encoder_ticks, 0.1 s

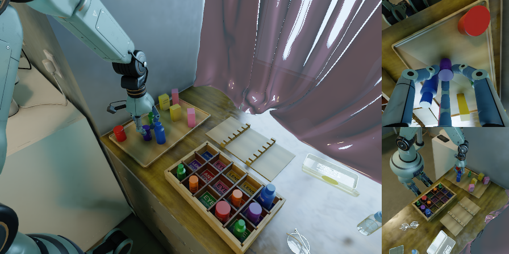R joints -19 22 110 -6 37 -12, 410 148 63, -1 0 -100, 82 57 0, 29, tips 0 -22 147, 20 11 147, -20 11 147. Torso joints 149. Base. Camera 102 -340 573, 55 48 -68, 64 -77 -3
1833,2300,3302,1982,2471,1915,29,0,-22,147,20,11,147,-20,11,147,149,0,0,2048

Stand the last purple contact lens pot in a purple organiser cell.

1832,2295,3302,1982,2477,1915,12,0,-13,143,9,5,142,-9,5,142,149,0,0,2048
